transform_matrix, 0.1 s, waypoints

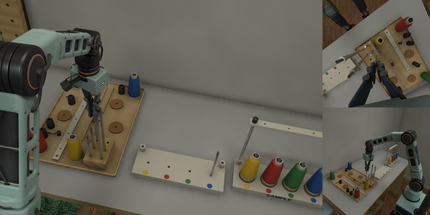R 508 16 197, -1 0 -100, 31 95 0, 6. Base. Camera -209 -309 1028, 69 10 -72, 20 -98 6
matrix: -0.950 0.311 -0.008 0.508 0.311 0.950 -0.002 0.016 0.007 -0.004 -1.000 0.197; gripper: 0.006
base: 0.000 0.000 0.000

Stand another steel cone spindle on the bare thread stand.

matrix: -0.950 0.312 -0.008 0.510 0.312 0.950 -0.002 0.006 0.007 -0.004 -1.000 0.224; gripper: 0.000
